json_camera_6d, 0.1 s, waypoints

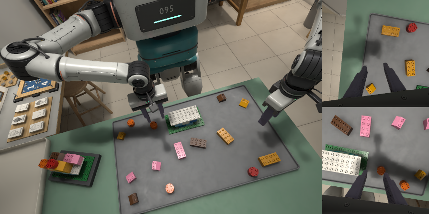R -22 41 697, 16 52 84, -96 30 0, 47. L 389 38 607, 15 52 84, -84 51 -17, 48. Base. Camera 1470, -15 -52 -84
{"right": {"position": [-0.022, 0.041, 0.697], "rotation": [0.250, 0.802, -0.543, -0.955, 0.296, -0.004], "gripper": 0.047}, "left": {"position": [0.389, 0.038, 0.607], "rotation": [0.518, 0.684, -0.514, -0.843, 0.511, -0.169], "gripper": 0.048}, "base": [0.000, 0.000, 0.000]}

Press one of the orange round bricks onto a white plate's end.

{"right": {"position": [-0.038, 0.064, 0.724], "rotation": [0.260, 0.803, -0.537, -0.954, 0.300, -0.013], "gripper": 0.047}, "left": {"position": [0.388, 0.039, 0.607], "rotation": [0.518, 0.684, -0.514, -0.843, 0.512, -0.168], "gripper": 0.048}, "base": [0.000, 0.000, 0.000]}
